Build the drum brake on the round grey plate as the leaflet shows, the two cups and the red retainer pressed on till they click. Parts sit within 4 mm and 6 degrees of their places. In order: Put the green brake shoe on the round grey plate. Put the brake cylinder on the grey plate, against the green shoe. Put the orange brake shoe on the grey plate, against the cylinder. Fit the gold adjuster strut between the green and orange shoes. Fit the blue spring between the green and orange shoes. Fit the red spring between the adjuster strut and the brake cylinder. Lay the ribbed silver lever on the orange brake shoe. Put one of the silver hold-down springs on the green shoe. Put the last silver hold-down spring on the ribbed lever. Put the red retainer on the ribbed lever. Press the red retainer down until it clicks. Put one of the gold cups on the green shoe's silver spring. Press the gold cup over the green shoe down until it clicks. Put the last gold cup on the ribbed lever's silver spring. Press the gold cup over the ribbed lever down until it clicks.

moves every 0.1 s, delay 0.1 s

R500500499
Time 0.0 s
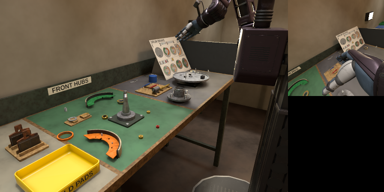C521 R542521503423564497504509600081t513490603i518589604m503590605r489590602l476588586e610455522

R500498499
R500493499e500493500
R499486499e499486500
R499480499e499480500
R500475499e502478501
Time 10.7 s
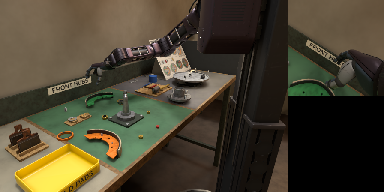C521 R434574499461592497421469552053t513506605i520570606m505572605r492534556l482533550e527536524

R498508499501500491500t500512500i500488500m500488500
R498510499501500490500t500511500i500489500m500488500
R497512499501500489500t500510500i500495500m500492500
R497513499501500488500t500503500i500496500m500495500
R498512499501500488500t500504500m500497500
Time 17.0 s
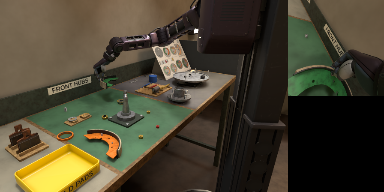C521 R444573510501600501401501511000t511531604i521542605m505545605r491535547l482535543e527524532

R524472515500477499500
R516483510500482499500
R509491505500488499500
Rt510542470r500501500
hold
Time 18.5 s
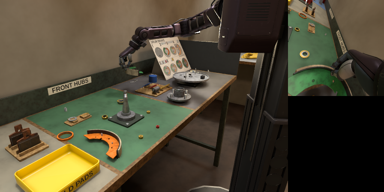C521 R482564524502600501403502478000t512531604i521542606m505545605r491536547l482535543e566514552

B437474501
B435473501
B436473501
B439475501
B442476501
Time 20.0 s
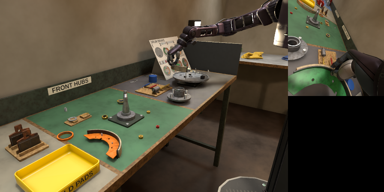C521 R542564542502600501403502477000t512531604i521542606m505544605r491536547l482535543e627514569

hold
hold
hold
hold
R505499501500494500500
R512499504500488500500
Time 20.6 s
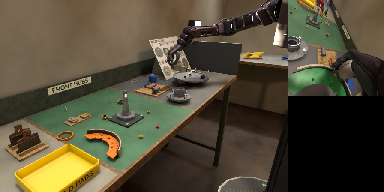C521 R542564542502600501403502477000t513531604i521542606m505544605r491536547l482535543e627514570

R521501509501481499500
R529503512501476499500
R536505514501471499500
R538506514501470499500
R535507512501471499500
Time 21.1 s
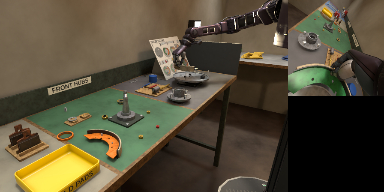C521 R554566547502600503416503446000t513531604i521542606m505544605r491536547l482535543e635511573

R530508509501475499500
R521509506501481499500
R513509503500487500500
R506506500500493500500
R503503499501497499500
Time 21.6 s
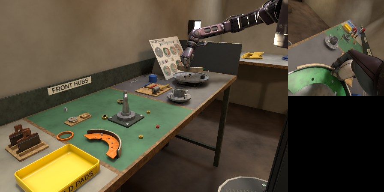C521 R566570552501600505443504418000t513531604i521542606m505544605r491536547l482535543e641509575

R501500499501499499500
hold
hold
hold
hold
R499505499502499500500
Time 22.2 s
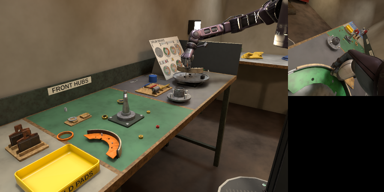C521 R567571552502600505445505416000t513531604i521542606m505544605r491536547l482535543e641510575

R497511499503499500500
R497514499
R498512499
R500511499501500500500
R500510499
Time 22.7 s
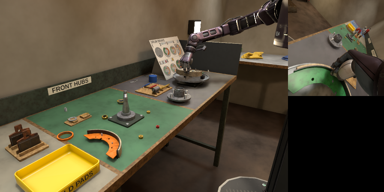C521 R566577552502600507446507416000t513531604i521542606m505544605r491536547l482535543e639513574

R500510499
R500509499t510543468i492478488m498481488
R501509499501499500500
R501508499501498501500
R501504498
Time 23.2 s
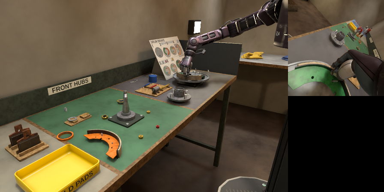C521 R566583553501600508447508415000t514532604i521544606m506544605r491536547l482535543e637516572

R501500498500499500500t509542469i492476486m498481487
hold
hold
R501498499501498500500
R501497499501496500500
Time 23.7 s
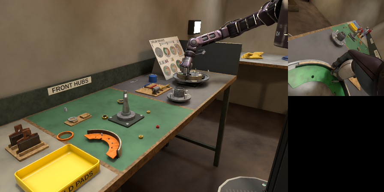C521 R566584552501600508449507414000t514532604i521544606m505544605r491536547l482535543e637516572

R502497499500494500500
R502498499500494500500
R502499499500496500500
R501500499
hold
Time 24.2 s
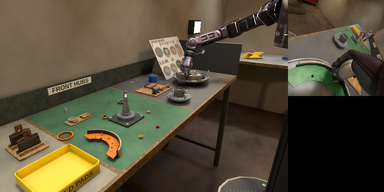C521 R566583552501600508455507411000t514532604i521544606m505544605r491536547l482535543e636517572

R501500499
hold
hold
R501498499501499500500
R501497498
R501497498500498500500
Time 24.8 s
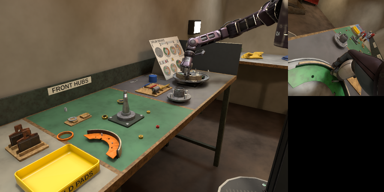C521 R567584553501600508456507411000t514532604i521544606m505544605r491536547l482535543e636517572

R501498499500498500500
R501499499
R501500499t508542469i492476487m499482488
hold
hold
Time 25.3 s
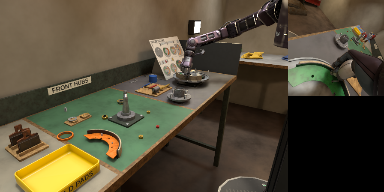C521 R567584552501600508458507410000t514532604i521544606m505544605r491536547l482535543e636517572

hold
R501500498t504525489i496487495m500490495
Rt501500500i499500500m500499500
Rt500498500i500502500m500502500
R501501499t500497500i500505501m498504500
Rt500495499i500512500m499508500r500500501l500500501
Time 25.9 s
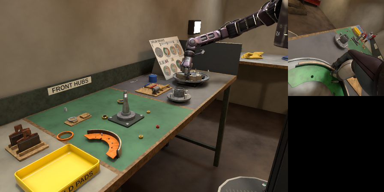C521 R567584552501600508458507410004t513528605i521544606m505545605r491536547l482535543e636517572

Ri500511499r500497503l500500503
Ri499508498m500504500r500498505l500499503
Rt499501500i499501499r500499503l501498505
Rm501500500r500500502l500499503
Ri500498500r500500502
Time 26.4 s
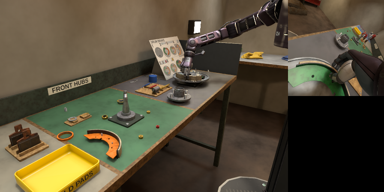C521 R567584552501600508458508410017t513524604i520555605m505552605r491534551l482534546e636517572

Rt500502500i500498500l500500501
Rr500500502
Rr500500502
Rt500501501l501500501
Rr500500502
hold
R500500499l500499501
hold
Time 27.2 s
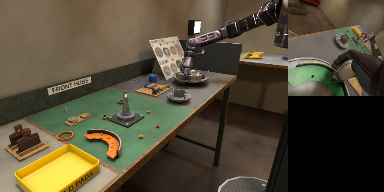C521 R567584552501600508458508410012t513527605i520552605m506552605r492533556l482533550e636517572

hold
R500491499500501500500t500488499i500511500m500511500
R499482498500503501500t500486499
R494478495500510506500t500489499
R489482491500517512500t500496500
R481489486498525517500e516489507
R475495482496529520500t500501500e510497503
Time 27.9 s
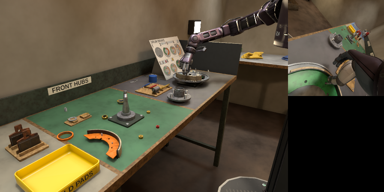C521 R563576550491599509442502418036t513515604i520563605m506563605r492533556l482533550e641512575

R471500478493530518500e503511497
R469503476490529515500e500529490
R466505474488530511500e495548479
R462507474486534507500
R459509475485538503500
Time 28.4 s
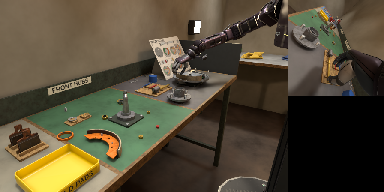C521 R546577539470595505412474460035t513515604i520563605m506563605r492533556l482533550e640529567

R458510476485538501500
R459511476487538496500
R461510477489536489500
R465509479492534484500
R469508481495531482500
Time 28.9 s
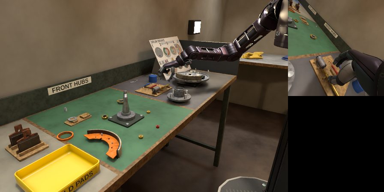C521 R528581528476597499405477521035t513515604i520563605m506563605r492533556l482533550e625548544

R477506484498525484500
R487504489501518489500
R494503494501511494500
R498502497501506497500
R500501498500503498500
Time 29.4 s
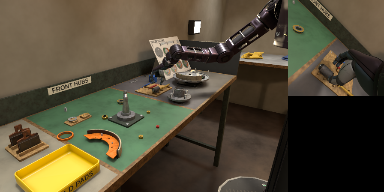C521 R518585522498600500418499557035t513515604i520563605m506563605r492533556l482533550e605544523

hold
hold
hold
hold
R499506497501500500500
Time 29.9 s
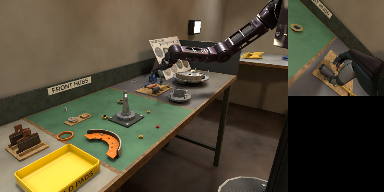C521 R518585522500600500419500559035t513515604i520563605m506563605r492533556l482533550e604543523

R497512496
R497514496
R499512497
R500511498
R501510499
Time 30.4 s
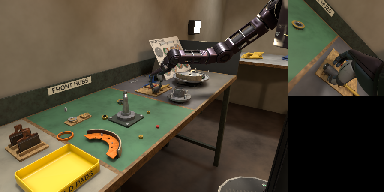C521 R516591521500600500419500559035t513515604i520563605m506563605r492533556l482533550e603543520

hold
R501502499
hold
Rt500505500i500495500m500495500
hold
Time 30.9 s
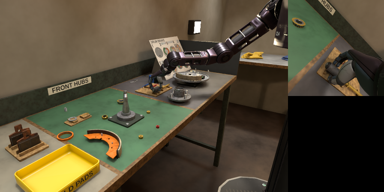C521 R516593521500600501419500559035t513516604i520563605m506563605r492533556l482533550e603543519

Ri500495500m500495500
Rt500504500i500495500m500495500
Rt500504500i500495500m500495500
Ri500499500m500495500
Rt499500500i500499500m500499500
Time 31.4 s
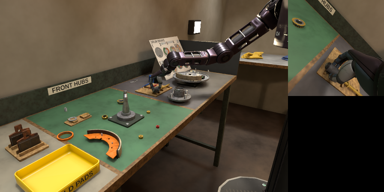C521 R516593521500600501419500559021t513521605i520555606m506555605r492533556l482533550e603543519

Rt501509498i499495499m500497499r500501499l500500499
Rt501517495i499490497m499493497r500500497l501500498
Rt502523492i499489496m499490495
R501496499l501500498
R501491499i498488496m500490496r500500498l501500498
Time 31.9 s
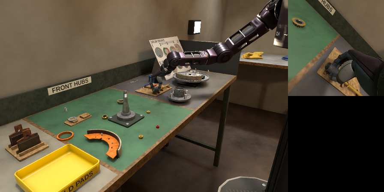C521 R517593521500600501419500559018t513523604i520554605m505554605r492533553l483533548e603543519

R500487499r500500498
R501486499r500500498l500500498
R501488499
Rr500500498l500500498
hold
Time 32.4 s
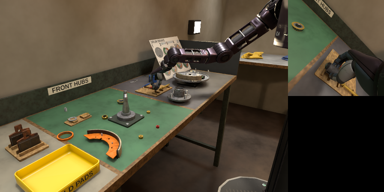C521 R517588521500600501419500559018t513523604i520554605m506554605r492533551l482533546e603543520

Rm499489496r500500498l500501498
hold
R500497501
R497489509r500501499l500501499
R495482521
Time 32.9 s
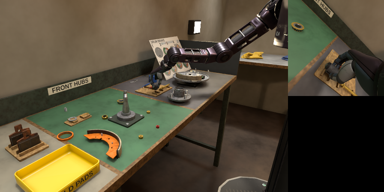C521 R516588521500600501419500559018t513523604i519554605m505554605r492533549l482534544e603543520

R494479539
R495482555e496482527
R501484563r500501499l500501500e501483533
R510486566500501500500
R522487564
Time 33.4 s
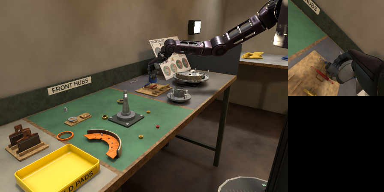C521 R514579546500600500419500559018t513523604i519554605m505554605r492535547l482535543e601536531

R531488561
R541490555r499501500
R549491549500500500500
R557494541
R561496533
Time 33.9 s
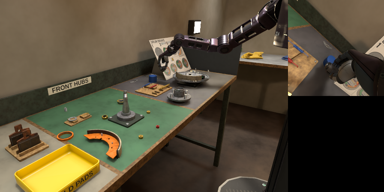C521 R533574575500600500420500559018t513523604i519554605m505554605r491536547l482535543e617536550

R562500523
R558505515
R542511507e542495515
R526515502
R512512500
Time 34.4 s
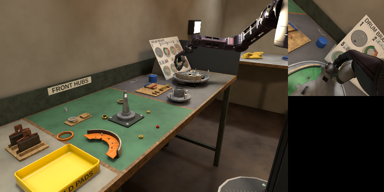C521 R561578585499600500419499559018t513523604i519554605m505554605r491536547l482535543e647536564

R505506499
hold
R501499499500500499500
hold
hold
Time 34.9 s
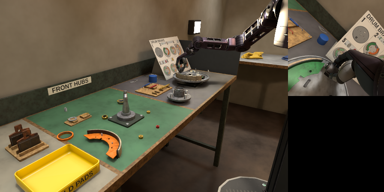C521 R562580585501600500420501559018t513523604i519554605m505554605r491536547l482535543e648536564

R500499499
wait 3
R500502499
R501506499501499500500
R501509499
R500509499
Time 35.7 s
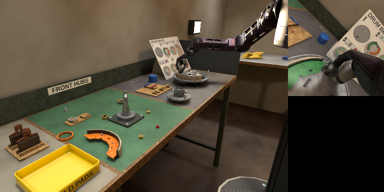C521 R562582585501600501419500559018t513523604i519554605m505554605r491536547l482535543e648537564

R500510498
R500509498i499489497m499489495
R501506499
hold
hold
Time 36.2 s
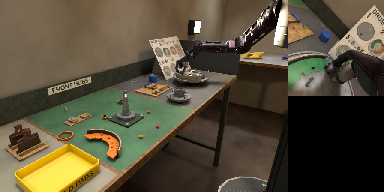C521 R562586585501600501419500559018t513523604i520554605m505554605r491536547l482535543e648538562

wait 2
Rt501511497i499494498m500494498
Rt500501500i500500501m500499500
Rt500498500i500502500m500502500
Rt500496500i500504500m500504500
Rt500495500i500507499m500507500r500500501l500500501
Rr500499504l501498503
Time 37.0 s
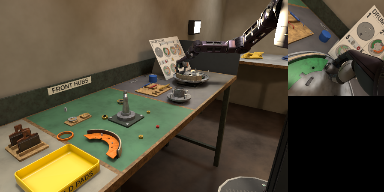C521 R562586585501600501419500559023t512520604i520556606m505556605r491536547l482535543e648538562

Rt500499500m500503500r500499503l500499503
Ri500501500r500499505l501498504
Rr500499504l500499503
Rr500499504l501499503
Rr500500502
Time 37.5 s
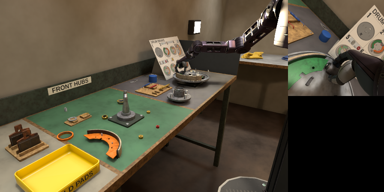C521 R562586585501600501419500559032t512517604i520562605m505561605r491534553l482533548e648538562

hold
Rr500500501l500500501
R500498498t500505500i500495500m500495500
R500491498501500501500
R498482496502498503500t500505500i500495500m500495500
R490477486506494510500t500502500i500499500m500499500
R480475474510489518500t501509498i499496499m500496498r500500499l500500499
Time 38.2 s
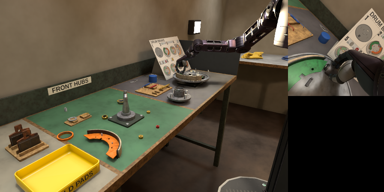C521 R561582584498600503418496557021t513522604i520556605m505556605r491534556l482533550e650537563

R472473462512486524500t500501500i500498500m500499500r501500500l501500500
R468469455512484527500t500506498i500496499m500496499r500500499l500500499
R466467451511483529500t500497501i500501501m500501501r500500501l500500501
R467468451510483530500
R469470451508484530500t500497501
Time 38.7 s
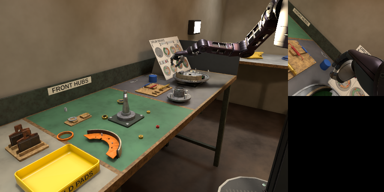C521 R547568567458589515417455534013t513527603i520553605m505553605r492534555l482533550e652545557

R472475454506484529500
R479483464504487525500
R486491475502490519500
R494496487501494511500
hold
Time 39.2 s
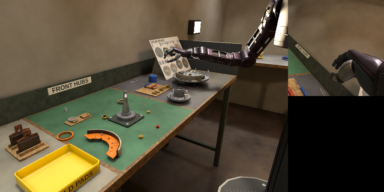C521 R533556546419559507442419509018t513524604i519555606m505555605r492534556l482533551e648557542

R500500499
hold
hold
B502503502
B508510507
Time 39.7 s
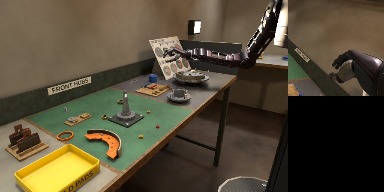C521 R532556546418557506443418508018t513524604i519555606m505555605r492534556l482533551e648557541

B515520515
B523531523
B529540530
B534547535
B537551538
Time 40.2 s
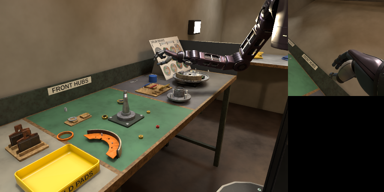C521 R515556522418557500443418504018t513524604i519555606m505555605r492534556l482533551e633557528

B538552538
B537551538
B534548536
B530542531
B524533525
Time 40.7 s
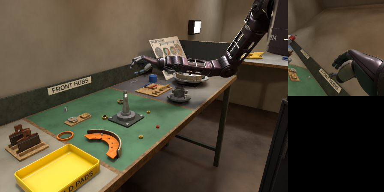C521 R484556470419557488443418495018t513524604i519555606m505555605r492534556l482533551e598557492

B517524518
B509513510
hold
hold
hold
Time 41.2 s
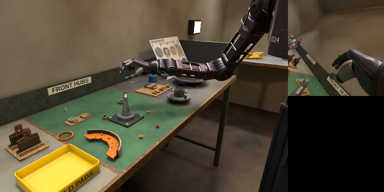C521 R479556458419557485443418493018t513524604i519555606m505555605r492534556l482533551e592557483

hold
hold
R499489493501498497500
R498481487501495494500
R496488473503491488500
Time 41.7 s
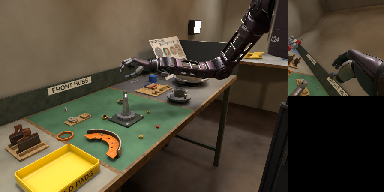C521 R479553457421559484441419492018t513524604i519555606m505555605r492534556l482533551e591556485

R495505458505488484500
R495520450506487483500
R496529449507487483500
R497534449507487484500
R498536450508487485500r500500499
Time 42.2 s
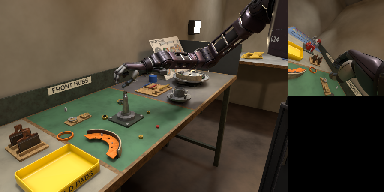C521 R477561435444580477426439472018t513524604i519555606m505555605r492534556l482533551e575544491

R499537449508487485500
R500537450509487485500
R501534455509488487500
R502531460508489488500
R502525472507492491500
